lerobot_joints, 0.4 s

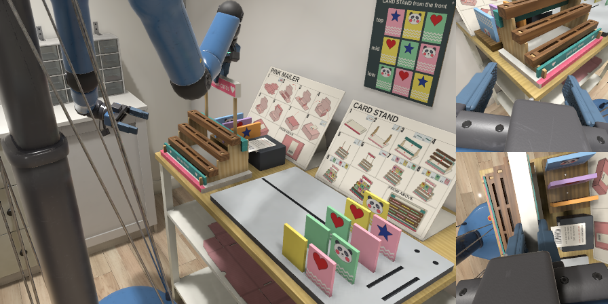R joints -33 26 93 16 -105 -45, 496 125 314, 4 34 -94, 99 -10 1, 19. L joints 76 4 59 60 -111 -139, 304 376 119, 65 -71 -25, -76 -62 -19, 94. Torso joints 829. Base. Camera -253 -914 666, 54 72 -44, 80 -61 -1
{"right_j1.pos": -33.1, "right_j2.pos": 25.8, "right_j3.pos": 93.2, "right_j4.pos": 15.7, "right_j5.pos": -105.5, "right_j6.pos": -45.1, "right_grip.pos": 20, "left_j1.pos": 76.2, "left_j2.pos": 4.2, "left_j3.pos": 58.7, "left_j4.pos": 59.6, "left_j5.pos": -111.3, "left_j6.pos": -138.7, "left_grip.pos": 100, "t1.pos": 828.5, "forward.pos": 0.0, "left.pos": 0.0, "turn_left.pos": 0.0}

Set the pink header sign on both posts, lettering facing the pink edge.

{"right_j1.pos": -33.1, "right_j2.pos": 25.2, "right_j3.pos": 92.0, "right_j4.pos": 15.7, "right_j5.pos": -103.9, "right_j6.pos": -46.0, "right_grip.pos": 10, "left_j1.pos": 76.0, "left_j2.pos": 4.3, "left_j3.pos": 58.6, "left_j4.pos": 59.7, "left_j5.pos": -111.2, "left_j6.pos": -138.6, "left_grip.pos": 100, "t1.pos": 828.2, "forward.pos": 0.0, "left.pos": 0.0, "turn_left.pos": 0.0}
